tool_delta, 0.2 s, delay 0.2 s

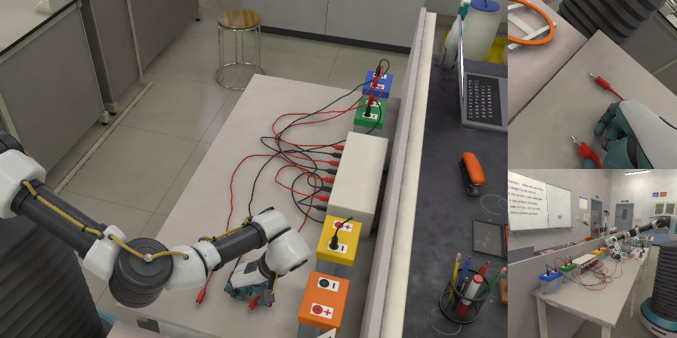R -4 1018 650, 12 99 -4, -94 12 32, 20, tips 17 22 106, 17 71 108, 6 43 74, -10 40 66, -21 39 60. Base. Camera 1019, 0 67 74, 100 0 0

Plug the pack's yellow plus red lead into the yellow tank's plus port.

R490494485491499500501t500500500i500500500m500500499r500500500l500500500 B500500500
